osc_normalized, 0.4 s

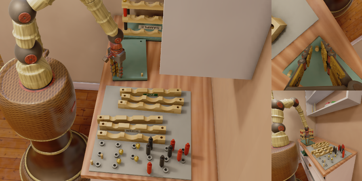R 390 242 47, -1 1 -100, -87 50 1, 27. Base. Camera 780 -1079 1484, -14 64 -76, 98 21 -1

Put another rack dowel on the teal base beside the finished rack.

[0.014, -0.166, 0.195, 0.019, -0.012, 0.001, 0.58, 0.000, 0.000, 0.000]
